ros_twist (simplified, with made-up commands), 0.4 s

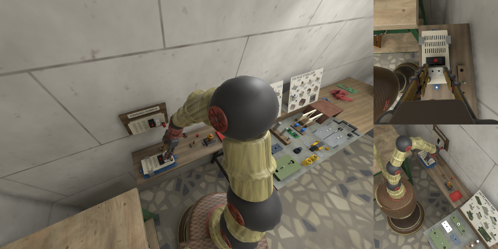R 434 260 1005, -10 35 -93, 96 28 0, 42. Camera 53 183 1720, 64 -10 -76, -15 -99 0

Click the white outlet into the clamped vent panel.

twist: {linear: {x: 0.000, y: 0.001, z: -0.018}, angular: {x: 0.00, y: 0.00, z: -0.01}}
gripper: {position: 0.030}
